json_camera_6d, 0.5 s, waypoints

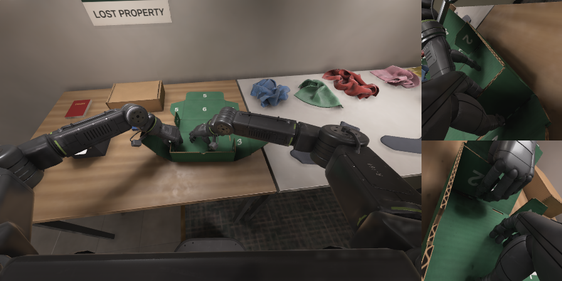R -42 14 663, -1 59 81, -89 -37 26, 64, tips 13 1 105, 18 78 105, 4 77 105, -11 79 102, -23 78 91. L -148 24 637, -3 53 85, -100 0 -4, 0, tips 14 -32 105, 17 -45 106, 3 -45 104, -10 -40 101, -23 -41 92. Base. Head -1 53. Camera 554, 0 -60 -80
{"right": {"position": [-0.042, 0.014, 0.663], "rotation": [-0.457, 0.719, -0.524, -0.889, -0.373, 0.265], "gripper": 0.064, "thumb": [0.013, 0.001, 0.105], "index": [0.018, 0.078, 0.105], "middle": [0.004, 0.077, 0.105], "ring": [-0.011, 0.079, 0.102], "little": [-0.023, 0.078, 0.091]}, "left": {"position": [-0.148, 0.024, 0.637], "rotation": [0.017, 0.850, -0.526, -0.999, -0.003, -0.037], "gripper": 0.000, "thumb": [0.014, -0.032, 0.105], "index": [0.017, -0.045, 0.106], "middle": [0.003, -0.045, 0.104], "ring": [-0.010, -0.040, 0.101], "little": [-0.023, -0.041, 0.092]}, "base": [0.000, 0.000, 0.000], "head": [-0.015, 0.930]}

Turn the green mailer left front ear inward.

{"right": {"position": [-0.041, 0.024, 0.675], "rotation": [-0.458, 0.713, -0.531, -0.889, -0.365, 0.276], "gripper": 0.067, "thumb": [0.017, 0.004, 0.105], "index": [0.018, 0.079, 0.105], "middle": [0.004, 0.090, 0.105], "ring": [-0.011, 0.079, 0.102], "little": [-0.023, 0.079, 0.090]}, "left": {"position": [-0.149, 0.024, 0.641], "rotation": [0.016, 0.851, -0.526, -0.999, -0.004, -0.038], "gripper": 0.026, "thumb": [0.013, -0.017, 0.104], "index": [0.018, -0.060, 0.106], "middle": [0.003, -0.060, 0.105], "ring": [-0.010, -0.056, 0.102], "little": [-0.024, -0.060, 0.092]}, "base": [0.000, 0.000, 0.000], "head": [-0.016, 0.930]}
